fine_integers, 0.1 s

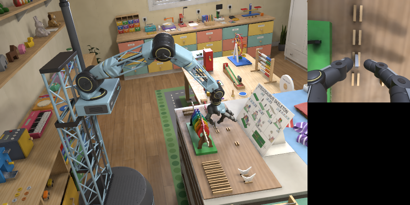R 815 103 58, 2 22 -98, 99 14 5, 20, tips 0 -23 176, 30 124 157, 0 20 178, -30 124 157. Camera 612 -1371 1071, -12 87 -48, 99 7 -12
81461,10350,5839,-19558,-22734,-2665,1953,0,-2288,17614,3034,12437,15679,0,1996,17786,-3034,12446,15709

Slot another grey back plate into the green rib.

81436,10409,5823,-19565,-22749,-2675,1755,0,-2088,17614,3034,12389,15739,0,1896,17786,-3034,12377,15783
